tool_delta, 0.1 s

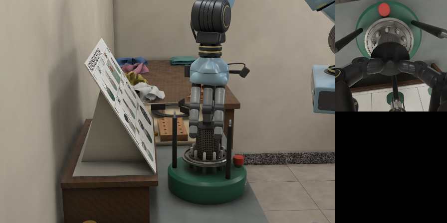R 107 378 1168, -1 100 -4, -14 -5 -99, 23, tips 0 -25 158, 30 108 170, 0 22 160, -30 107 170. Base. Camera 1369, 0 29 96, 100 0 0

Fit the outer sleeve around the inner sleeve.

R500501489500500500499t500501500i500512491m500500500r500514490 B500500500
